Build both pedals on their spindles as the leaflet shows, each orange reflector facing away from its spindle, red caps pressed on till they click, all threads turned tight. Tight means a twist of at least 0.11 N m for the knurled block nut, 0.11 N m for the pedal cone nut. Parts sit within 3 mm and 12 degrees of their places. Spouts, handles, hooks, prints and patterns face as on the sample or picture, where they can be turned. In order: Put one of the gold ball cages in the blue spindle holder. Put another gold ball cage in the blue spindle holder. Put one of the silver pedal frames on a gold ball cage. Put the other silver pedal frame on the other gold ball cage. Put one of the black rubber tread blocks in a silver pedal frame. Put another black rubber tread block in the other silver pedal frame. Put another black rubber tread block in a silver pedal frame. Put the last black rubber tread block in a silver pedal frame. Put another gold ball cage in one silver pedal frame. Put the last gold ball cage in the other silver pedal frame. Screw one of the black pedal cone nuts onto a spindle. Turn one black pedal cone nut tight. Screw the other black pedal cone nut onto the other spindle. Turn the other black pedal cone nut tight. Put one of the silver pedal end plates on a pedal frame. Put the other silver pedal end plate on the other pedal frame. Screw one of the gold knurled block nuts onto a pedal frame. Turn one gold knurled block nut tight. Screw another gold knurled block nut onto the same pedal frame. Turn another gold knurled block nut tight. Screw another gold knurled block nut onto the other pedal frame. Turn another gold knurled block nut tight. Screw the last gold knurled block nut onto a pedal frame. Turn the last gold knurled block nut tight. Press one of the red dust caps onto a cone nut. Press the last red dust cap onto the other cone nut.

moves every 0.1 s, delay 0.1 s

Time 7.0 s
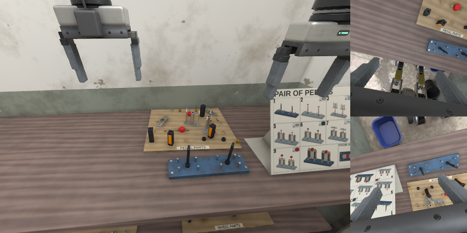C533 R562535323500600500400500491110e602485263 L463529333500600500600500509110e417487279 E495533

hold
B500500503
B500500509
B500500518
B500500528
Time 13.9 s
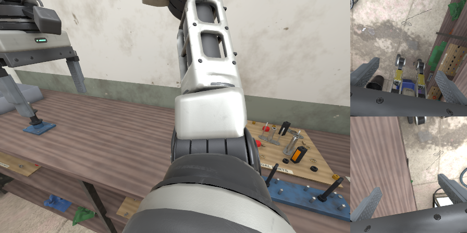C531 R438532313500600500473500404110e509483329 L394527224500600500527500596110e429484161 E426532

R502495497497503502500
R503493495495504503500e507507507
R505491493493506504500e510510509
R507489492491507504500e512510509
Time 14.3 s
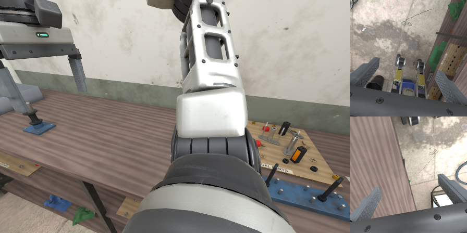C531 R440529311495600492467491406110e512485332 L394527224500600500527500596110e429484162 E426532

R509486490490508504500e513512510
R510483489489509504500e514515512
R513481488487509505500e516518512
R515479488485509505500e518521513
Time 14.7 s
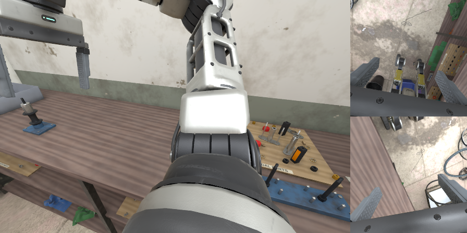C531 R444523307488597479457475413110e517490335 L394527224500600500527500596110e429484162 E426532

R518477488483510504500e517523513
R522475489482510504500e517526513
R526474489481509504500e516531513
R530473490480508503500e514534513
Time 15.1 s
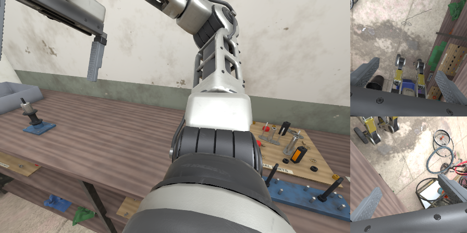C531 R454511301475585454447448433110e526504342 L394527224500600500527500596110e429484162 E426532

R533473491479507502500e513537512
R537475493479506502500e511539510
R542478495478504501500
R546480497478503500500
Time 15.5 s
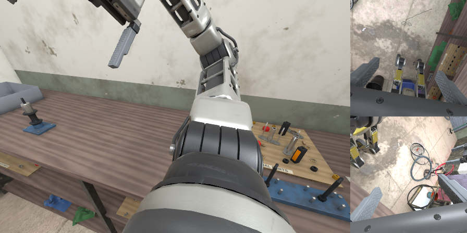C531 R468501298467568435444430455110e530516346 L394527224500600500527500596110e429484162 E426532

R550485499479501499500
R552490501479499499500
R554497503480497499500
R554504505481496498500
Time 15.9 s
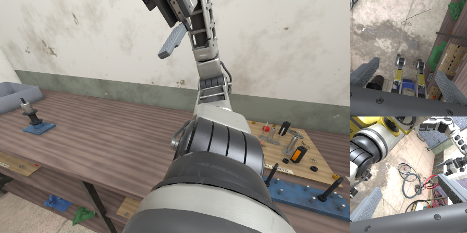C531 R491495298466544417443420481110e530537348 L394527224500600500527500596110e429484162 E426532

R552508508480496497500
R549509511478495495500e479545491
R544507516475494493500e473541489
R538502521472493490500e470534488
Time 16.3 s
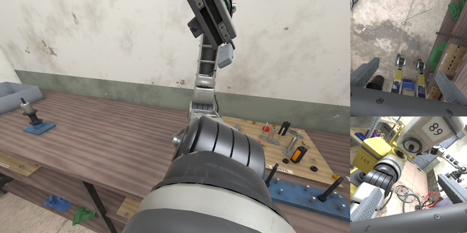C531 R515499303474511404439421507110e519563345 L394527224500600500527500596110e429484161 E426532

R536500525471489489500e468527488
R543503526476482490500e466518490
R557511519490476497500e468501497
R568521507508475508500e477483506
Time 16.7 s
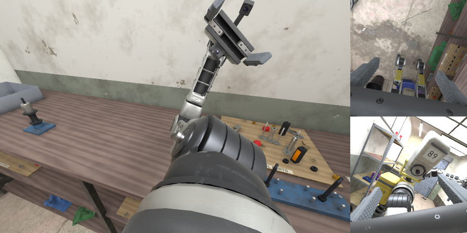C531 R532500313494481402427434517110e508571341 L394527224500600500527500596110e429484161 E426532

R571531499521477516500e488471512
R566539498527481519500e496466514
R559545502529484520500e501466513
R551549508530485519500e506468511
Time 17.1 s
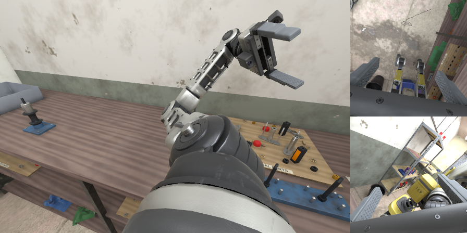C531 R564518314528521406449421467110e502557346 L394527224500600500527500596110e429484162 E426532

R544550513530487518500e509469509
R537549517529489517500e510472507
R530547521528491516500e514474506
R524544523527493514500e513479504
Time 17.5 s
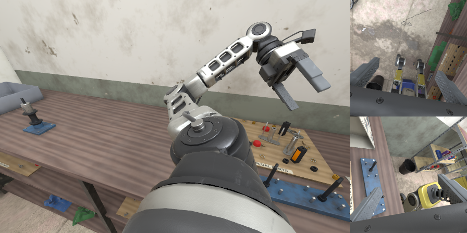C531 R581540321530566431477434428110e506545349 L394527224500600500527500596110e429484162 E426531

R519541524525495513500e515481503
R515537524524496512500e514484502
R512533524522497511500e515485502
R509529523520498510500
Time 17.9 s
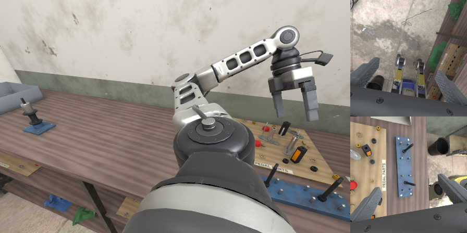C531 R588556332518590461492462408110e512537350 L394527224500600500527500596110e429485162 E426531

R507525521519499509500
R505521519517499508500
R503518518514499507500
R503515516512500505500
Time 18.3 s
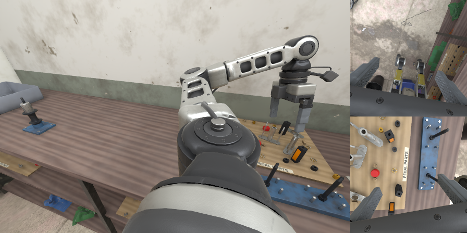C531 R590567346506599485496486401110e518535356 L393528230500600500528500596110e428486168 E426532

R502512513510501504500e506494499
R501509509508500504500
R501506507506500503500
R501504505504500502500
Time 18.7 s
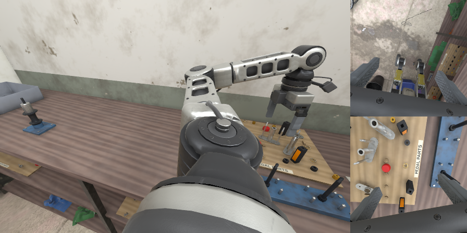C531 R591570346501600498496498400110e521533350 L394527224500600500527500596110e429484162 E426532

hold
R500500500501500500500
R500500500
hold
